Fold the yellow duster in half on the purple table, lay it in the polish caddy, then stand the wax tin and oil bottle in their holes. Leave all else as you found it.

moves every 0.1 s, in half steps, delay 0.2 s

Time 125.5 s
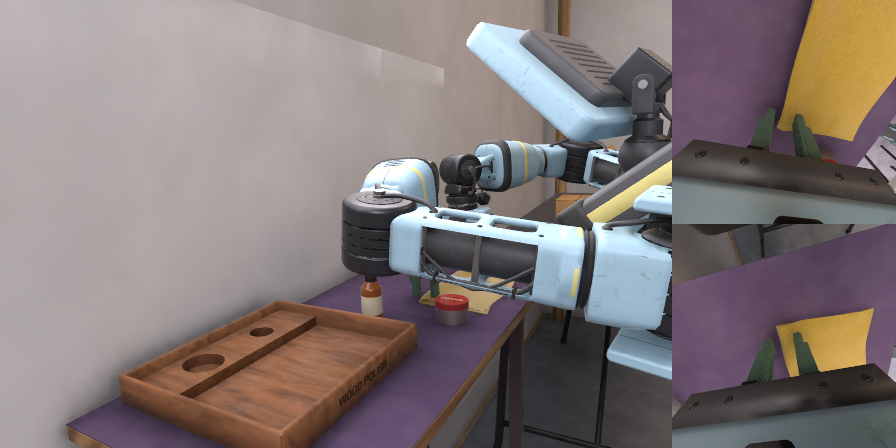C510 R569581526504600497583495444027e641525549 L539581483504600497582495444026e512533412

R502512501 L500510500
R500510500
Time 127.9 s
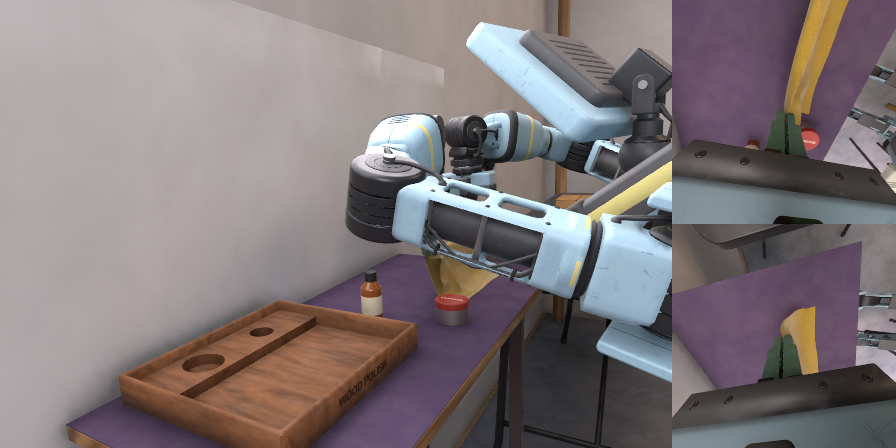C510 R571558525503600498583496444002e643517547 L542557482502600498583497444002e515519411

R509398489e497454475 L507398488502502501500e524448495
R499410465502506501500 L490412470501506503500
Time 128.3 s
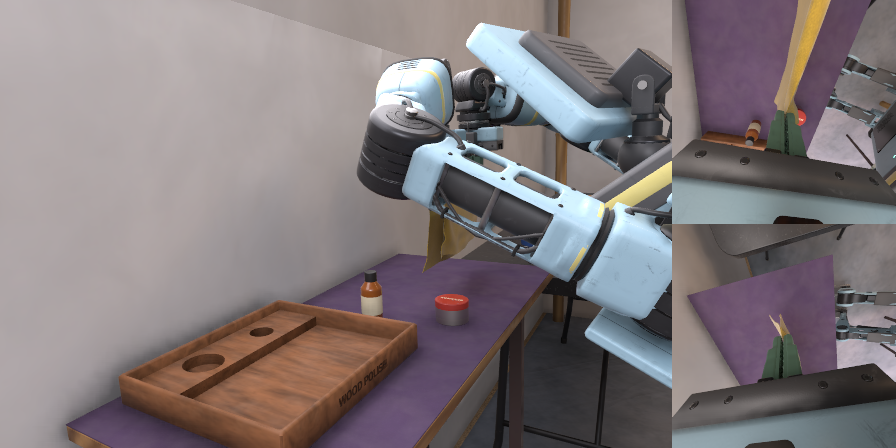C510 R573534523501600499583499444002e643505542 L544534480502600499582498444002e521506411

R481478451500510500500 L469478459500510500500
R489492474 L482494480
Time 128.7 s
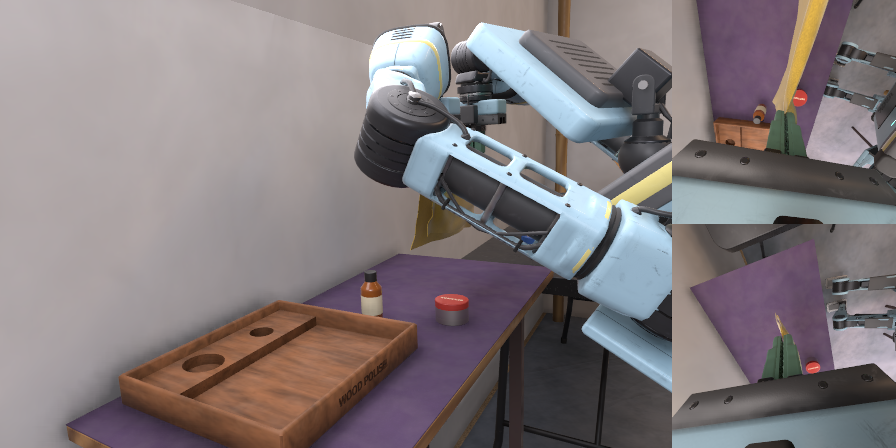C510 R570523511501600500578499437002e637498535 L538523470501600500578500438002e519503403

L500500500
hold
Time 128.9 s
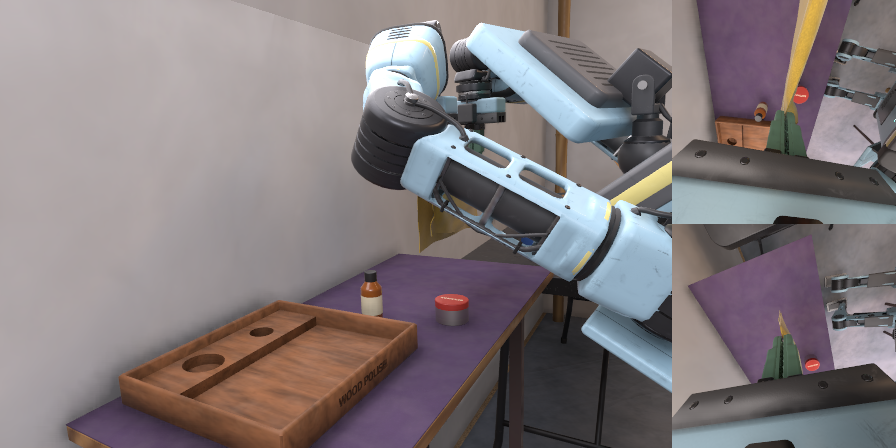C510 R570523510501600500578499437002e637498535 L537523470500600500578500437002e519503403

B501502508
B505506523
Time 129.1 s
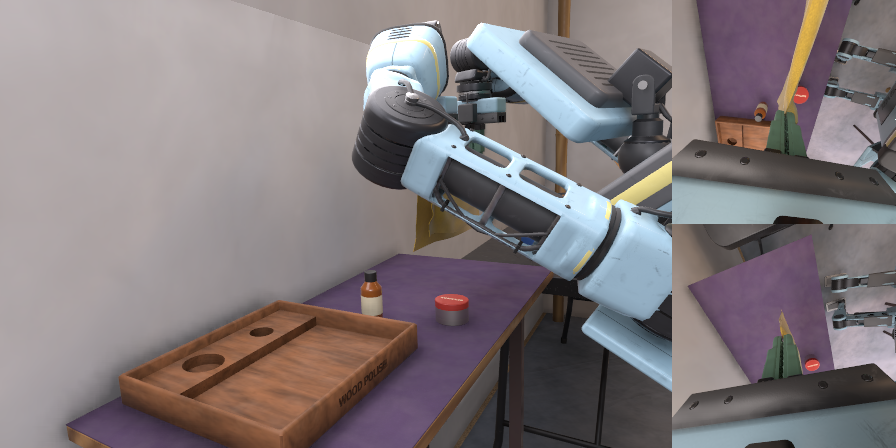C510 R570523510501600499578499437002e637498535 L537523470500600500578500437002e519503403

B509511540
R494502498 B511516554
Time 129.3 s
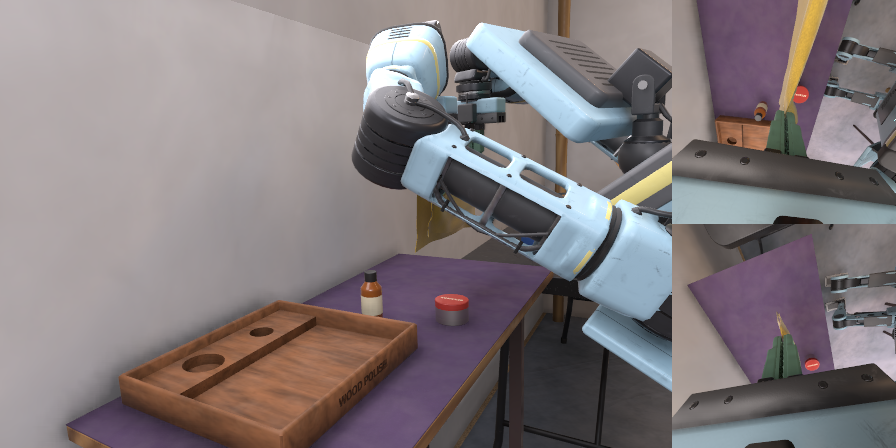C510 R569523509500600499578499438002e636498535 L537523469500600500578500438002e518503402

B513518563
B514519566
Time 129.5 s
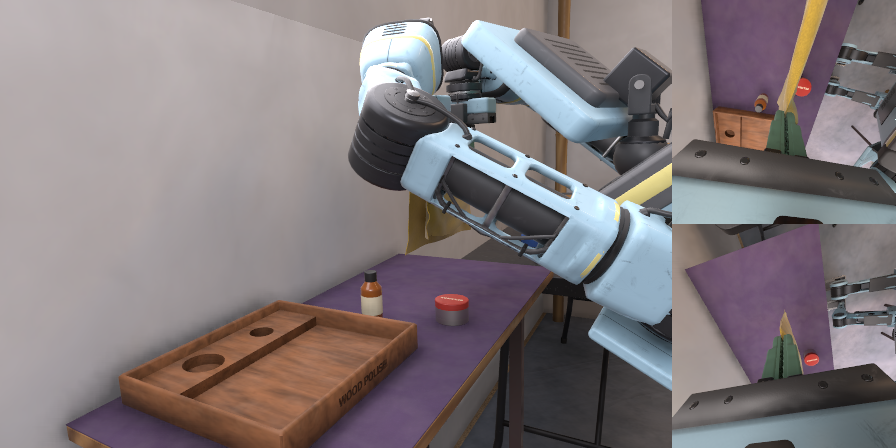C510 R561523504500600499582499442002e626498534 L531523462500600500582500442002e516503394

B513518563
B511516556
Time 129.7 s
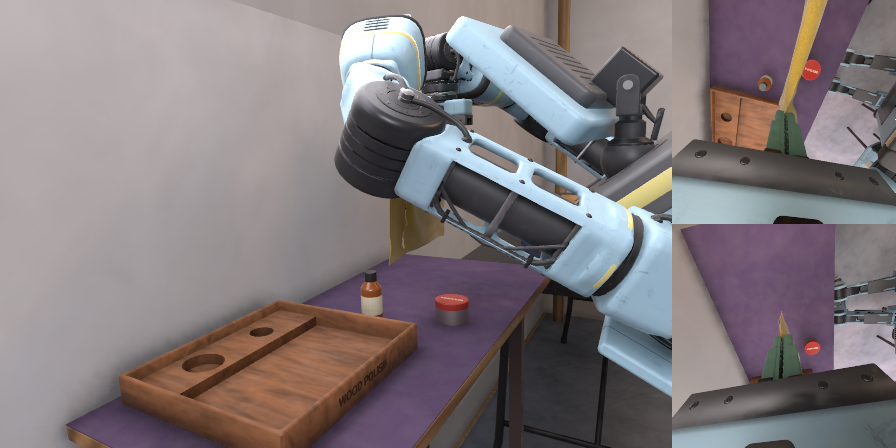C510 R547523494501600500587499450002e609498530 L521523450500600500587500450002e513503381

B509513545
B506508529
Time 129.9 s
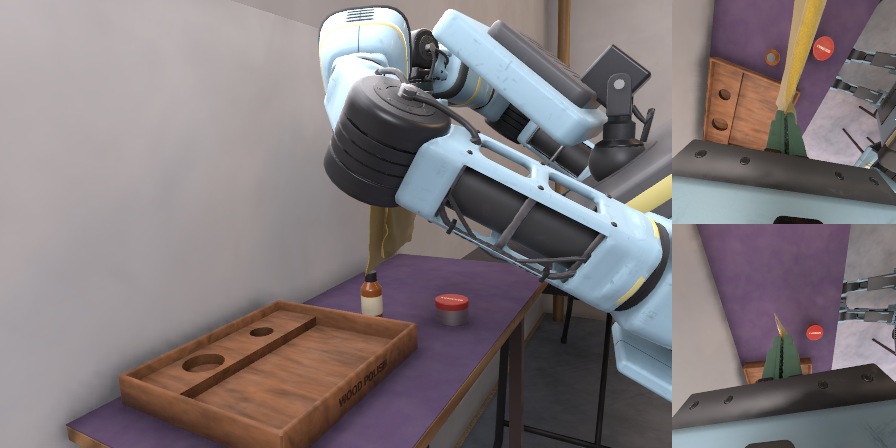C510 R533523483501600500591499459002e592498525 L512523436501600500591500459002e511503366

B502503512
hold
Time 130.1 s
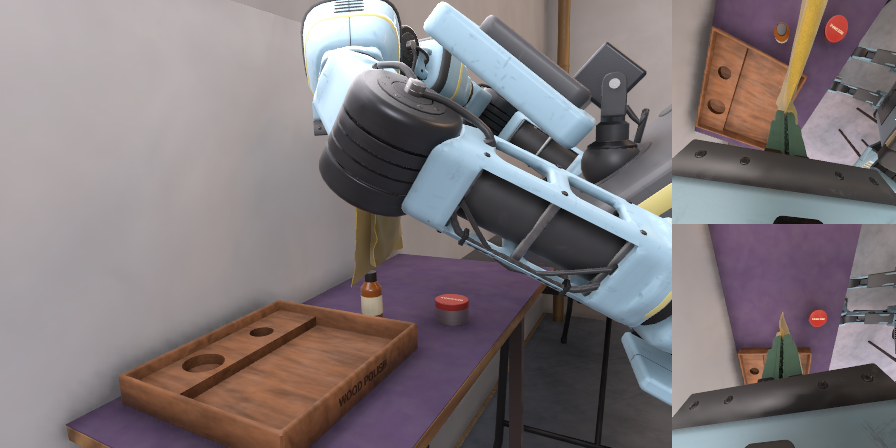C510 R524523473501600500594499466002e580498519 L507523425501600500594500466002e511503356

hold
hold
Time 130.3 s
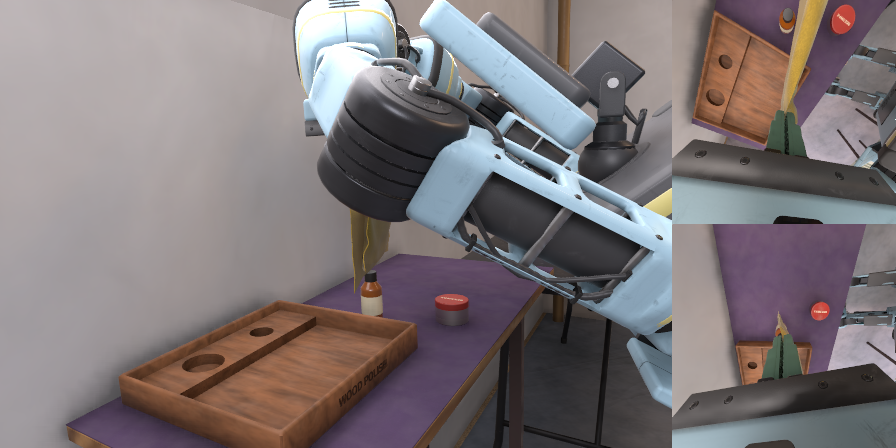C510 R522523470501600500595499468002e576498518 L505523421501600501595500468002e511503352

hold
hold
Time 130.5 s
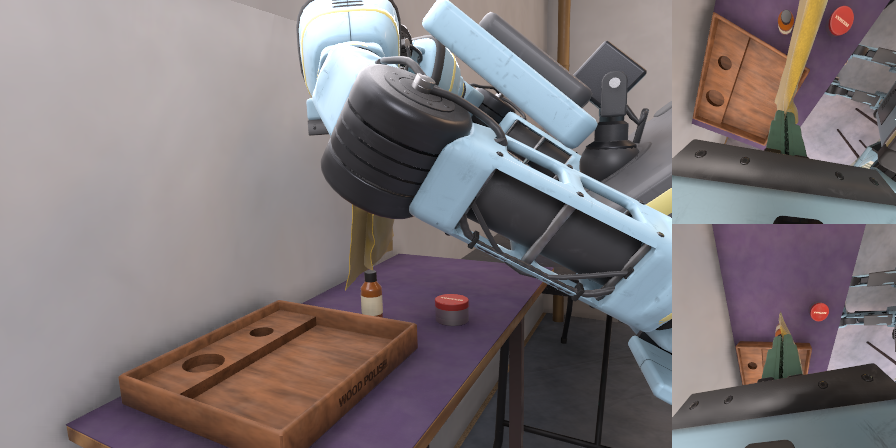C510 R523523471501600500595499468002e577498518 L506523422500600500595500468002e512503353

hold
hold
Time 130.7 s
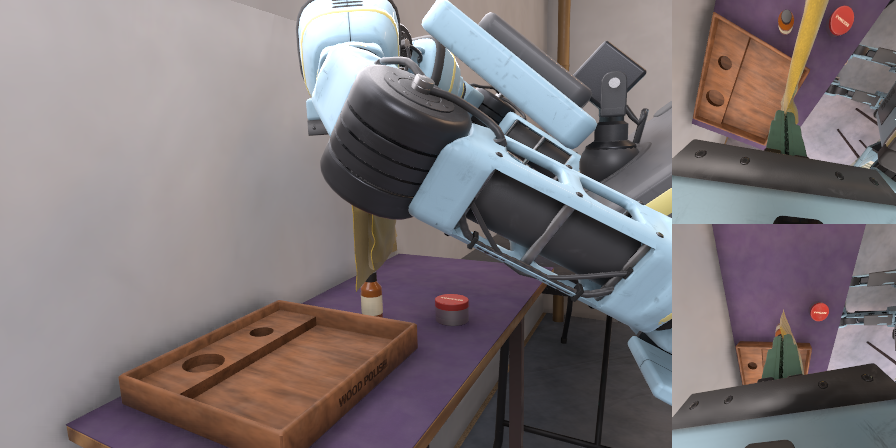C510 R522523471501600500595499468002e577498518 L506523422500600500595500468002e512503353

R499500471500504500500 L493500475500504500500
R495500442500508500500 L482500448500508500500
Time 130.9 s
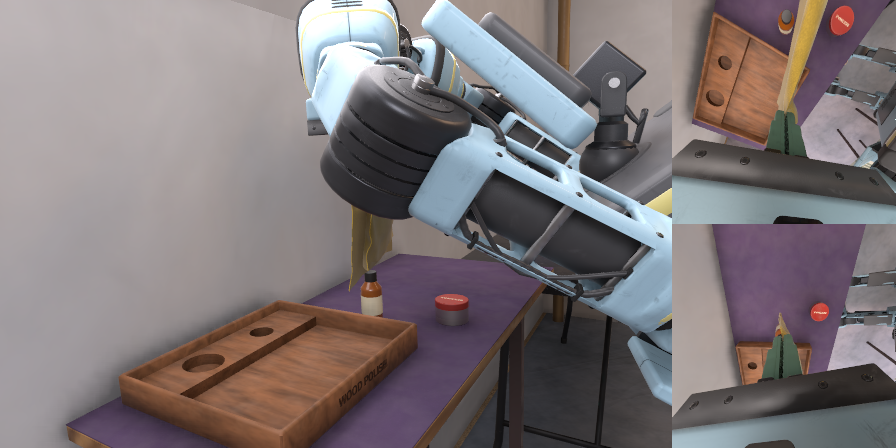C510 R523523471501600500595499468002e577498518 L506523422500600500595500468002e512503353

R492498413502512501500 L473500422500512500500
R491500399500514500500 L471502411500514500500
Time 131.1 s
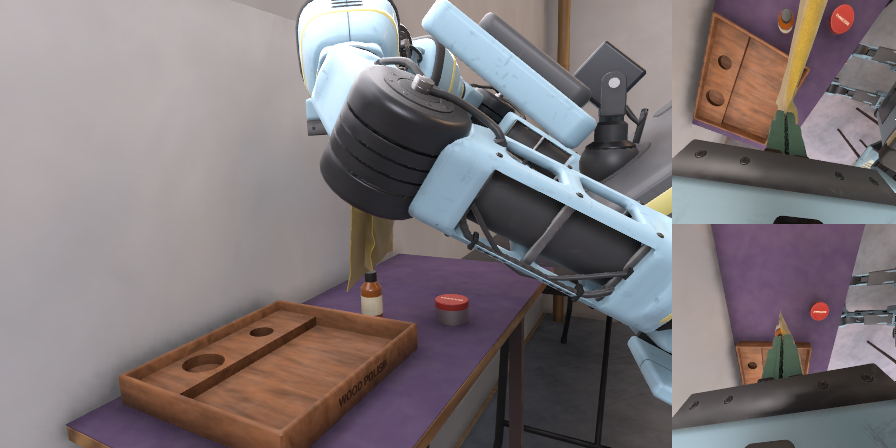C510 R522523469501600499594499467002e576497517 L506523421500600500594500467002e511504351

R493504394500516500500e469478432 L471506406500516500500
R493512394500516500500e473480429 L469512406500516500500
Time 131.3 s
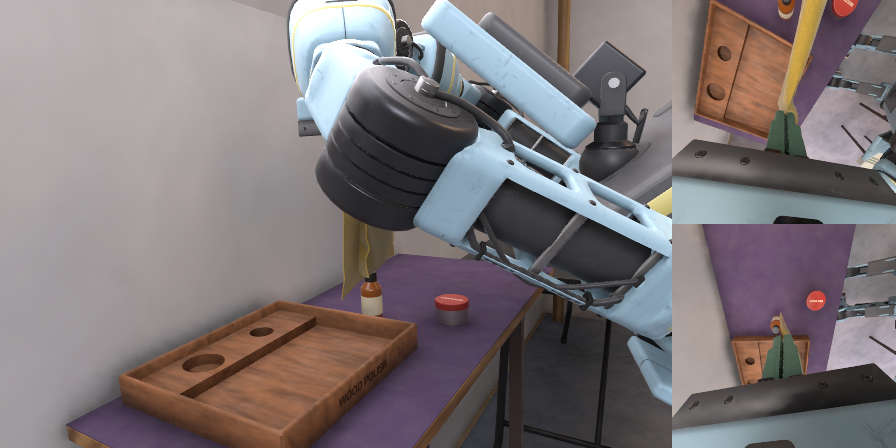C510 R522523460501600500593499463002e573495511 L503523412500600500593500463002e511504344

R493522396499514502500e472488430 L468522407500514500500
R491534399499514502500e462510435 L469534410498514499500
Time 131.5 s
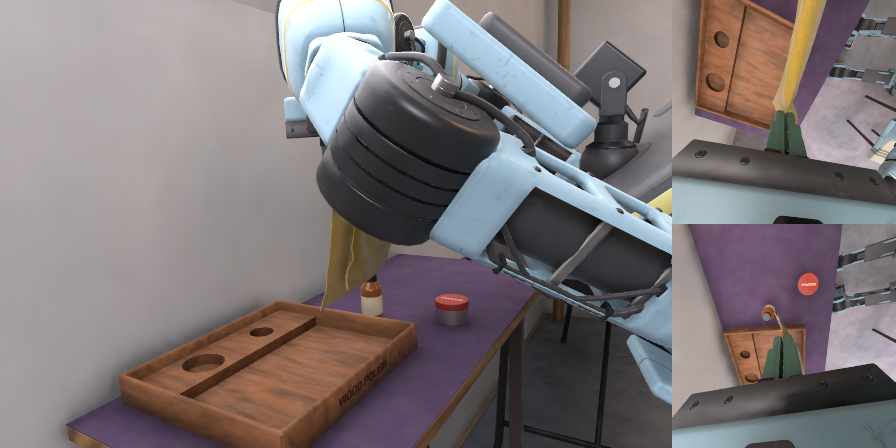C510 R521523448501600500590499457002e569493504 L499524402500600500590500457002e512505334

R488550411500514500500e455528445 L469550421498514499500e512534427
R484568427498512499500e460532456 L468566435498512499500e508542438
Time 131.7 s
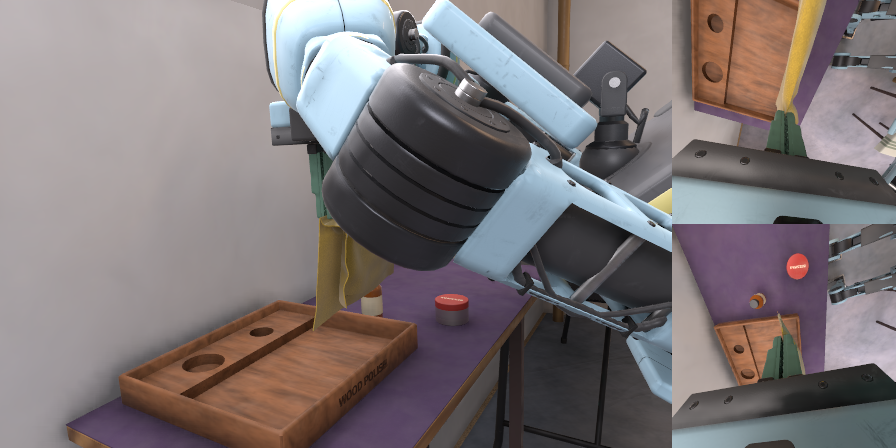C510 R521526436501600500588500452002e566492496 L496526392500600501588500452002e513508325

R478584459497508497500e467538480 L467584465497508497500e497546464
R471594491494502493500e470548505 L465592495496502494500e490542494
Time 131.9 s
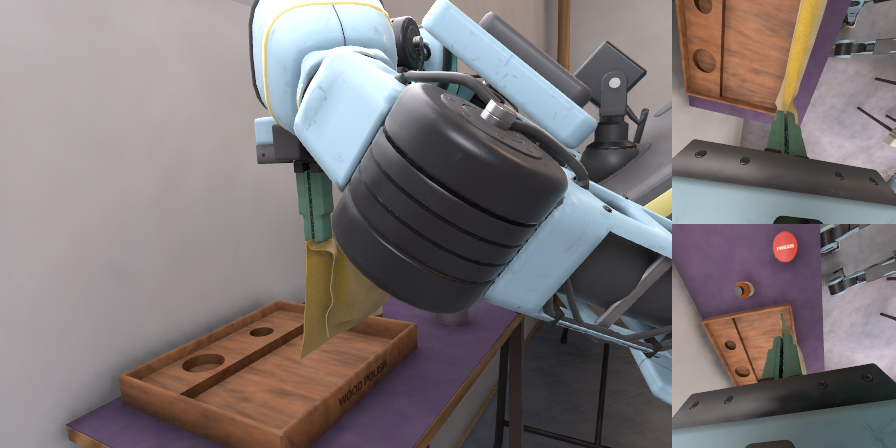C510 R520531426501600501585500447002e561495489 L493531382500600500585500447002e515511317

R463588517492500493500 L460586518495500491500
R456576530494500493500 L456574530495500491500
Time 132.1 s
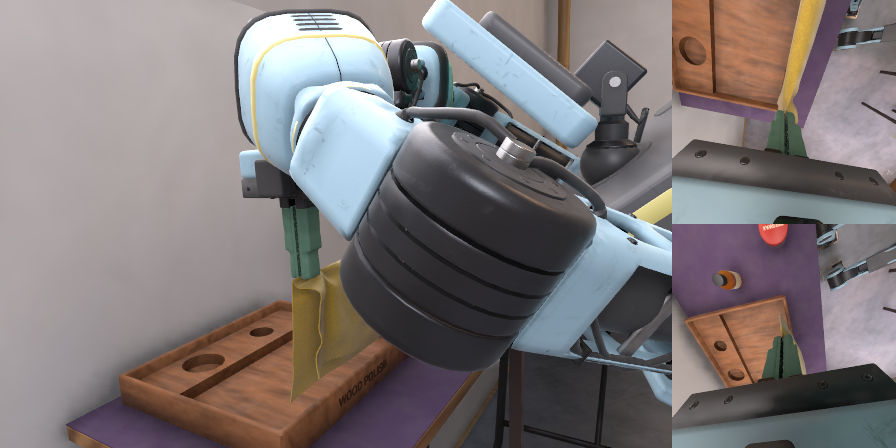C510 R517540421502600500583499445002e557498486 L489540378501600499583498445002e515516312

R451566536495500491500 L450564534495500491500
R448560537495500491500 L446560537494500493500e476514555
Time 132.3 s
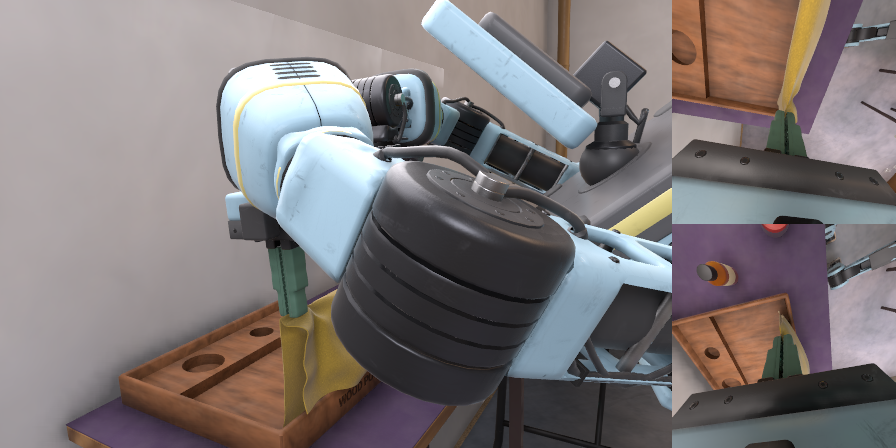C510 R514550422505600497583494445002e554504488 L485550379505600497583494445002e512520314

R446560538495500491500 L446560538494500493500e481502557
R446558537494500493500 L446556537494500493500e481506563
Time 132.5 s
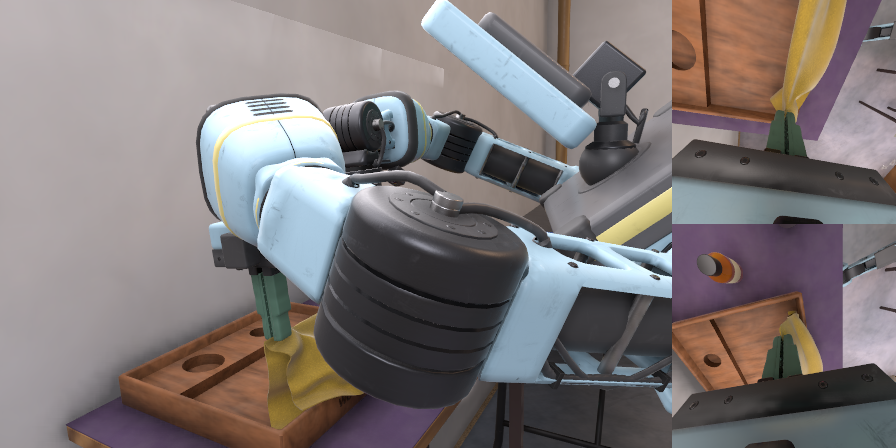C510 R508557426508600495583491445002e552510489 L480557383508600495583490445002e509523319

R446560537494500493500e484538491 L446556537496500494500e480516570
R447558535495500491500e484538485 L446558537496500494500e480522572
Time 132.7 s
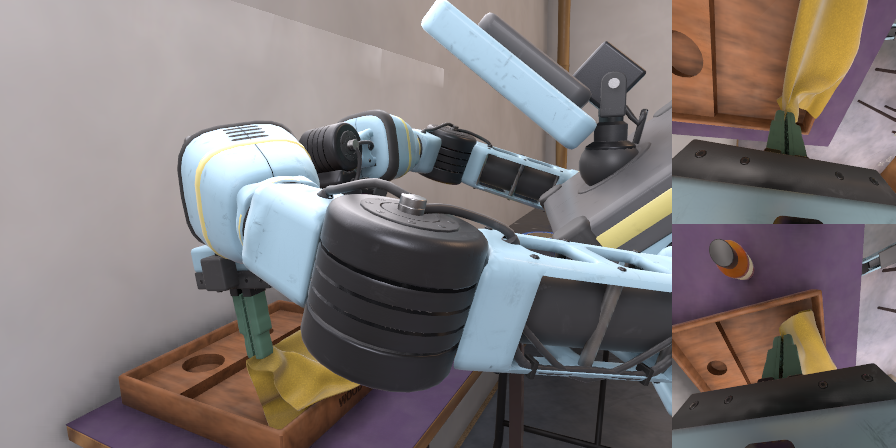C510 R502563430512599493583486445002e550515490 L474564387511599493582486445002e507524325

R455550531496500494500e483536482 L452550533496500494500
R464542526498500495514 L462540525496500494514
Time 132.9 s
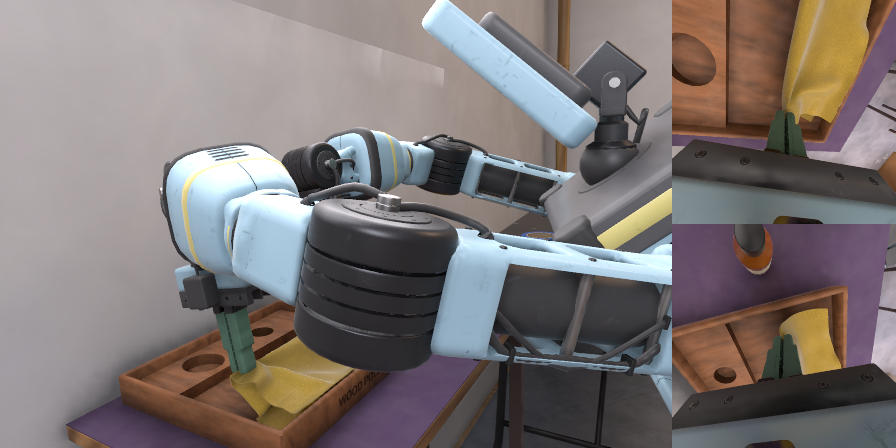C510 R496570434514599491582483446002e548520489 L468570391514599491582483445002e505526333

R479524515499500497500 L479522515
hold
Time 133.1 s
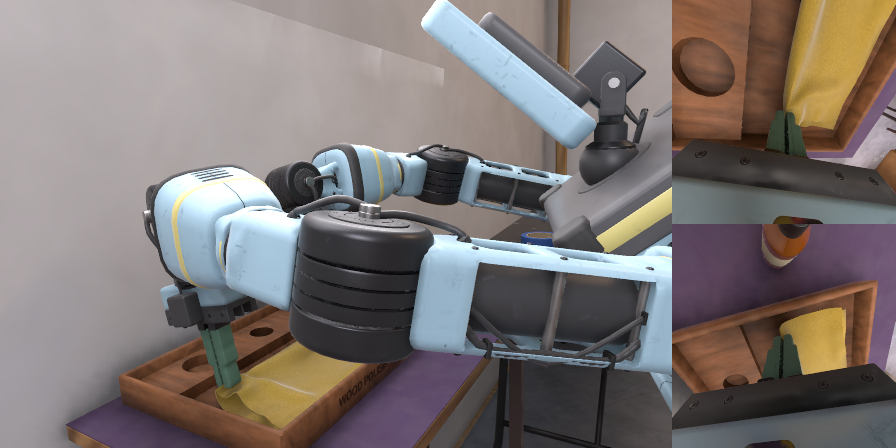C510 R491576437517598489582479446002e546524486 L462576394517598489581480446002e503528341

L500500500
hold
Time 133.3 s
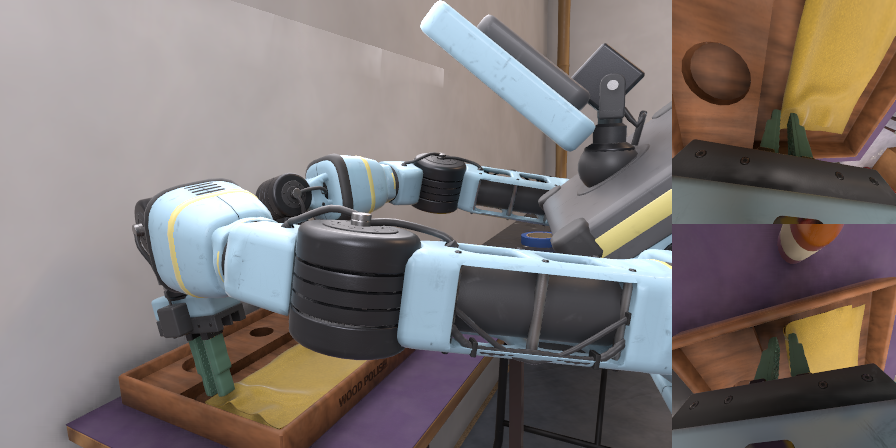C510 R488579439519597488581478446016e545527485 L459579396519597488581478446016e502530346

hold
hold
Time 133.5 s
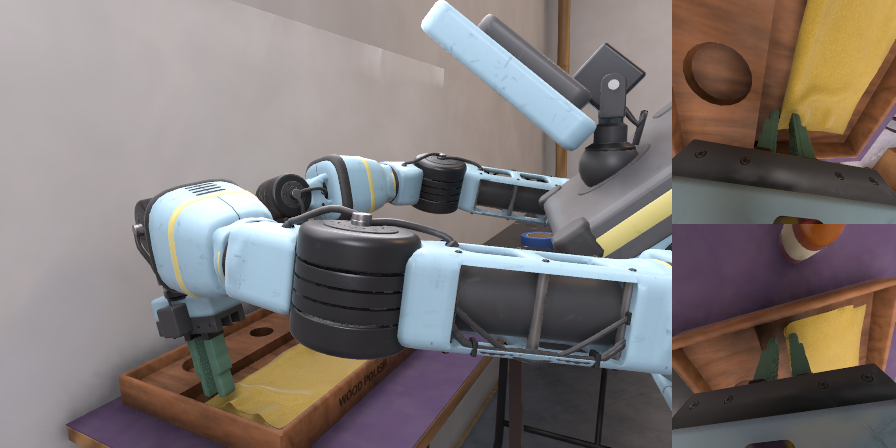C510 R488579439519598488581478446016e545527485 L460579396518598488581478446016e502530346

hold
R495478502 L494478504
R491454507499498502500 L491454507501498503500
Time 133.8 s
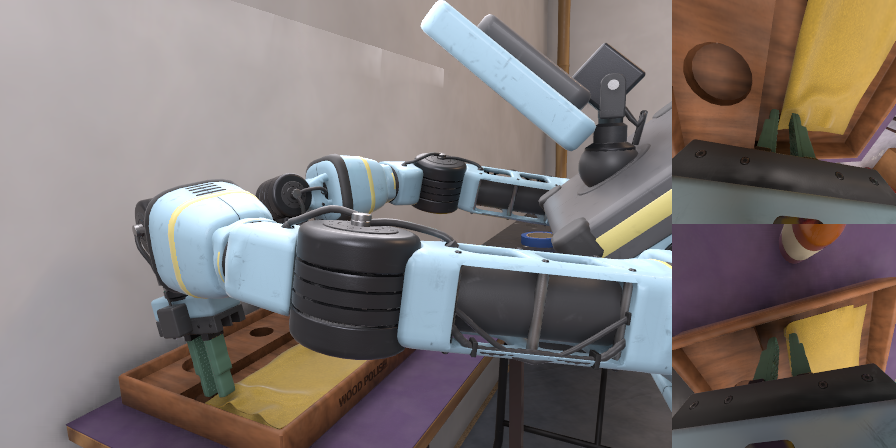C510 R488579439518598488581478446016e545527485 L459579396518598488581478446016e502530346

R494432504503486510500 L496432505504486510500
R503418503508472518500 L504416500508472518500e512452466
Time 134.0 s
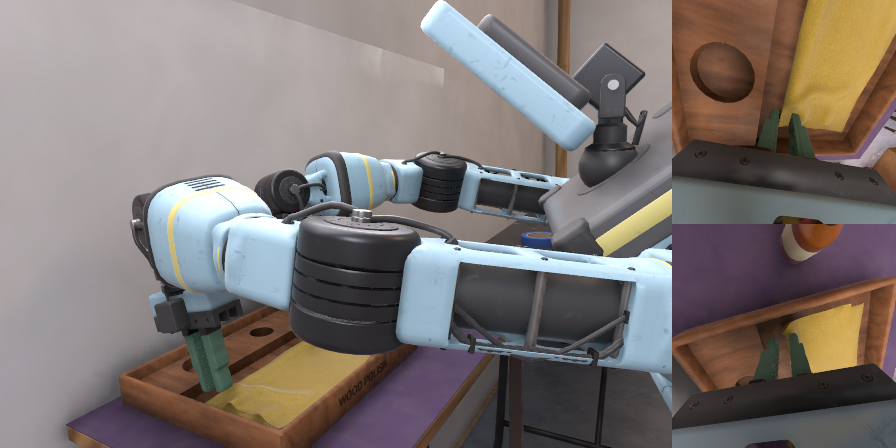C510 R487576440518598488581478446016e545526484 L459576397518598488581478446016e502530347

R518404509511460526500 L519406506511460526500e517444448
R531404524512454529509 L538408518511452526511e521446448
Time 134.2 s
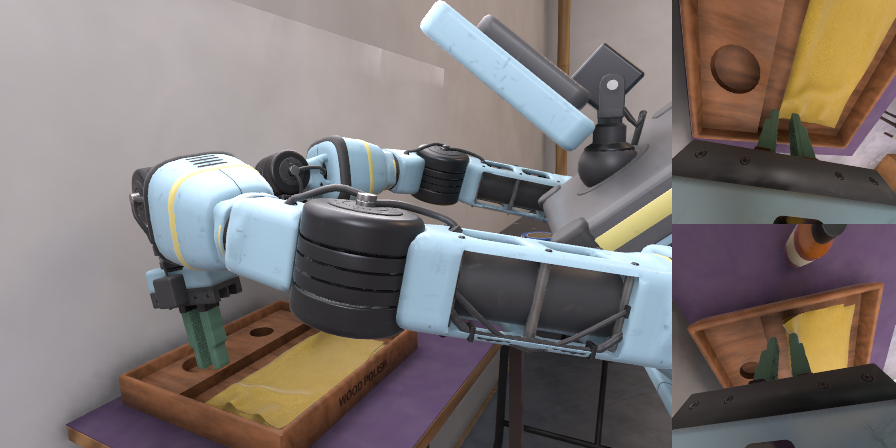C510 R487568440514599491586483452016e546522483 L458568397514599491586484451016e503526347

R549432545508450518500 L567436538506448517500
R563462564502450505507 L588470555502448505510
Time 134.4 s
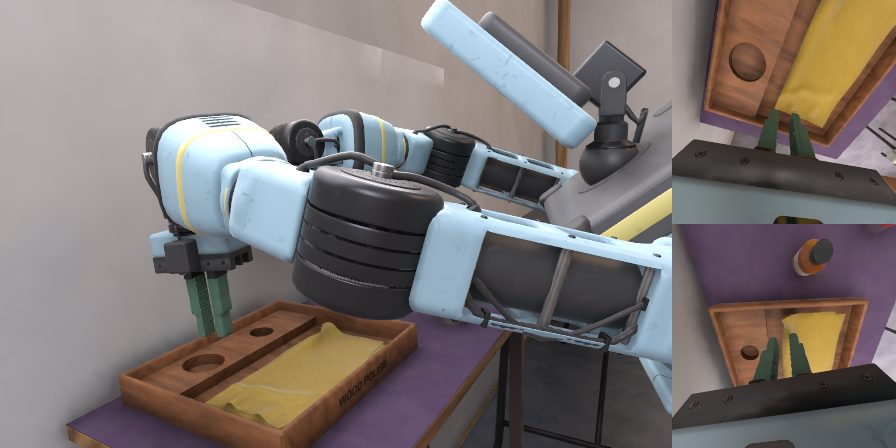C510 R489557442505600497594494466018e549515486 L461557398504600497594495466018e505520341

R570484578500454500500 L596494567500452500500
R571496580501456498507 L598502568500456500509e505478524
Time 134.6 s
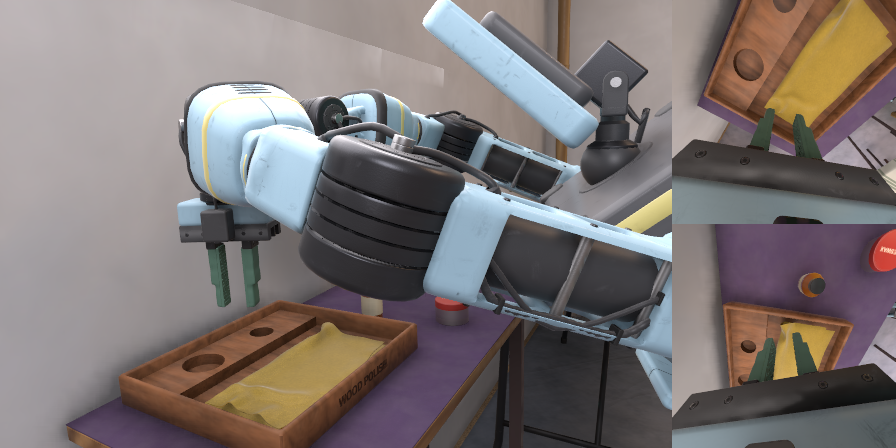C510 R495551447499600500599501485031e554509493 L469551403499600500599501485034e507515337

R574498579501458498500 L600506566500458500500
R574498579499458497507 L600506566499458497509
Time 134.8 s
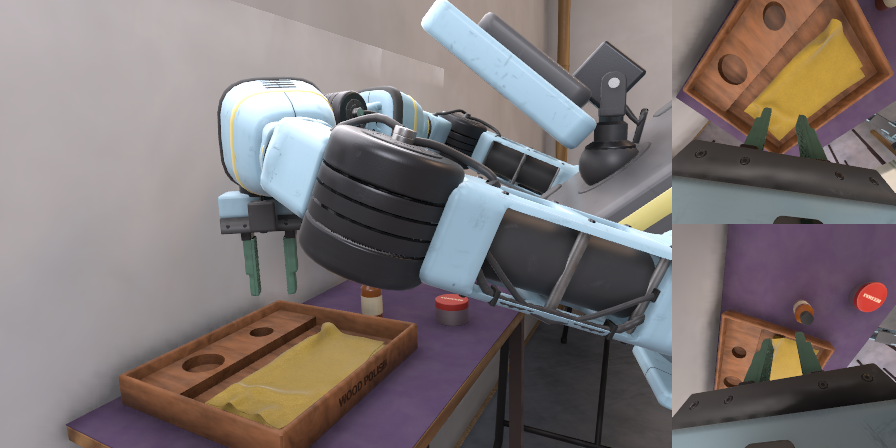C510 R503549456499600500600501502038e559508504 L480551410499600500600501502042e507514338

R573500581499458497500e567514581 L600506568499456497500
R571500580501458498507e570516573 L597506569501456498508
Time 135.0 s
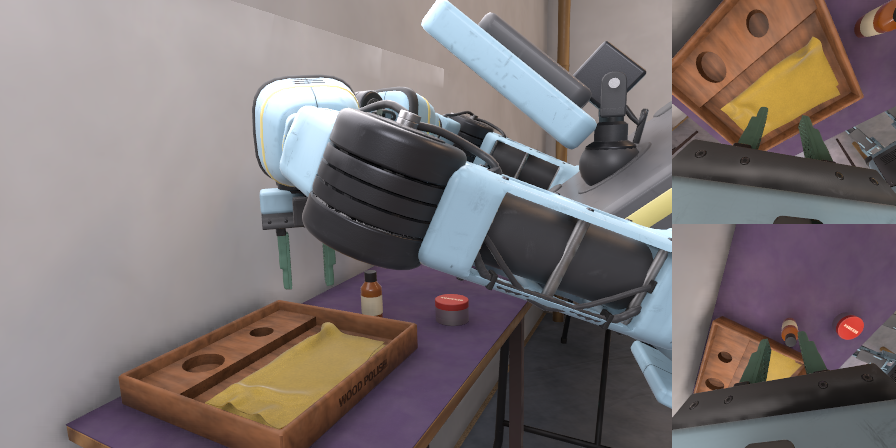C510 R511549465499600500598501518045e565509514 L491552417499600500598501518051e508511341

R574498579501458498500e572520568 L600506568500458500500
R574498579501458498507e576522563 L600506566500458500509e510490567
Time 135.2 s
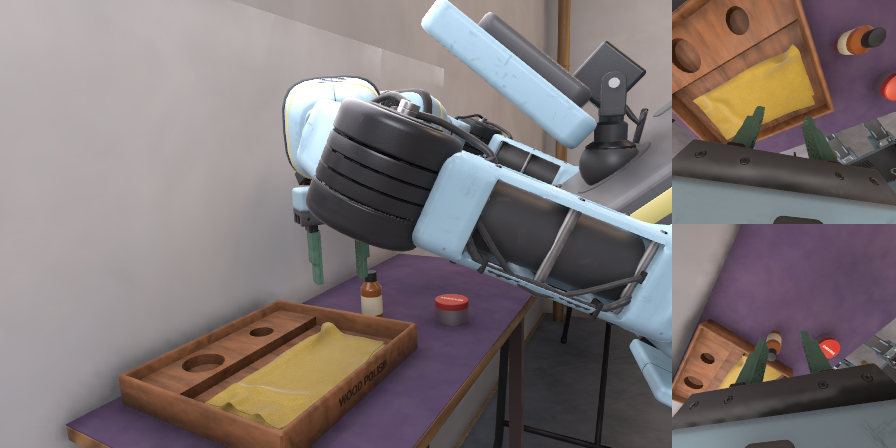C510 R518549473499600500594501533052e572511523 L502553425499600500594501534060e509509347

R574500579501458498500e578526557 L598506568500456500500
R570500578501458498506e579528551 L594506566501456498508e518494574
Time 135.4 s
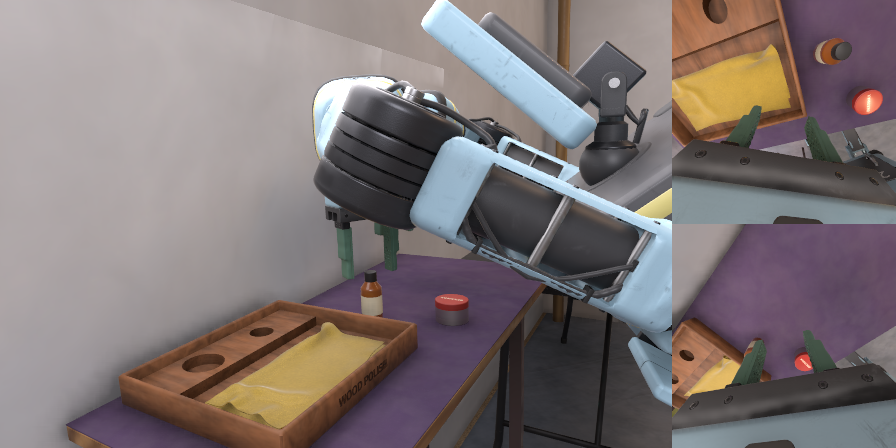C510 R526548482499600500588501548059e580513531 L513553432499600499588501548068e510506353

R570498578499458497500e580528543 L595506564501458498500e519500577
R569498575501460498504 L593506563500460500505e520510579
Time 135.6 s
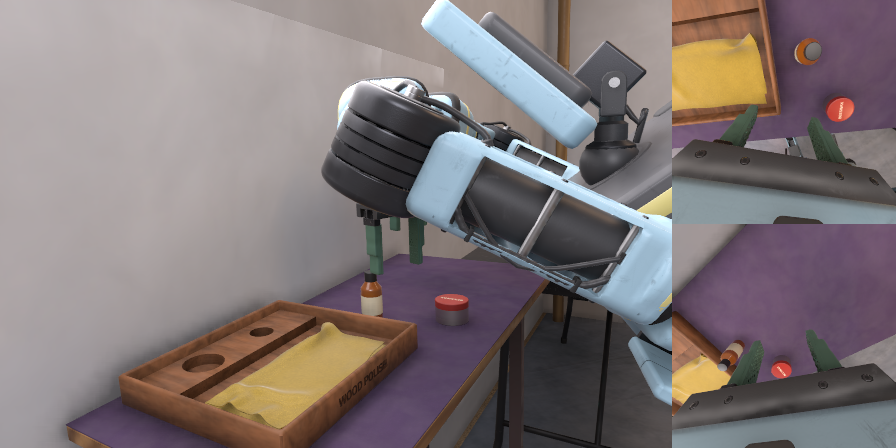C510 R534548491499600500579501562066e589515538 L523554440499600500578501562077e512505361

R559500563501466498500 L579504556500466500500
R543500548501474498500 L561504542500474500500
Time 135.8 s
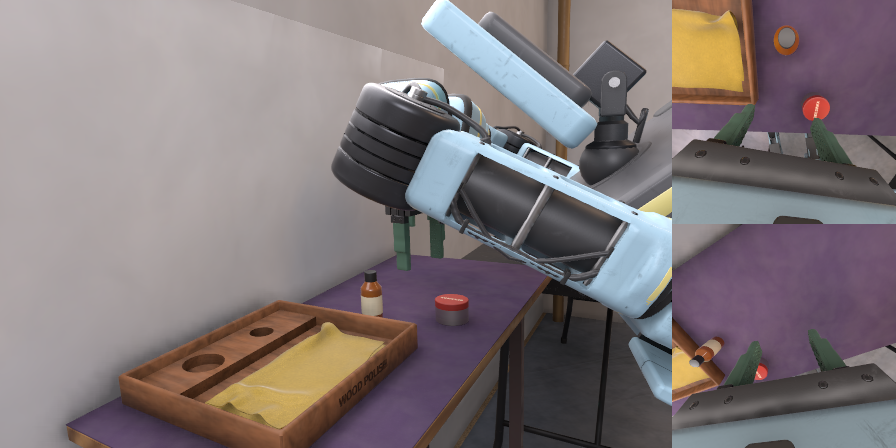C510 R541548499499600499568501573070e598519543 L534555447500600500568500573084e514505370

R523498524501486498500 L532502522502486501500
hold
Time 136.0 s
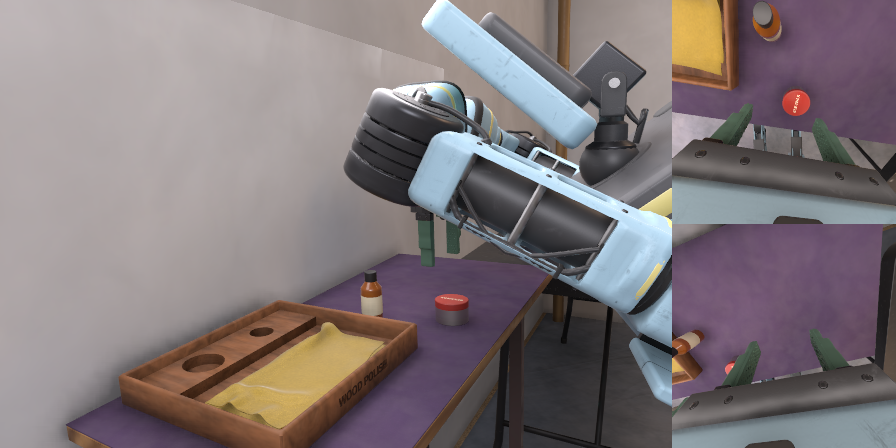C510 R547548506499600499559501581070e606522546 L542555453500600499559501581083e516505378

R500500500
hold
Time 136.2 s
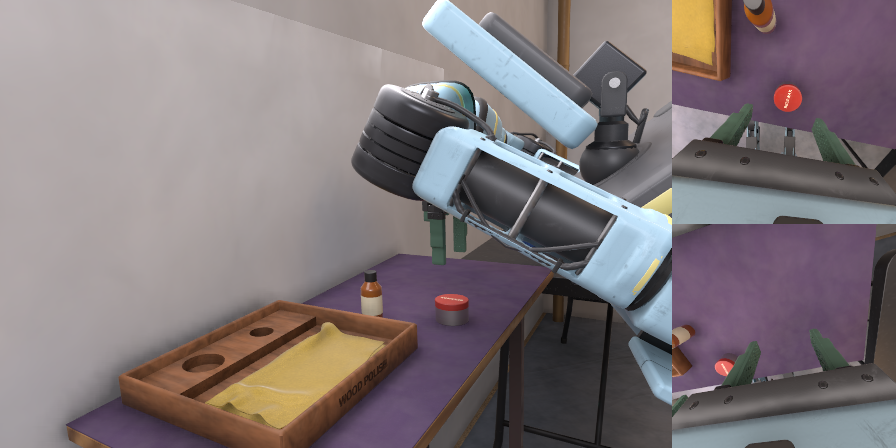C510 R549548508500600499555501583070e609523547 L545555455499600500555501583083e518505381

hold
hold
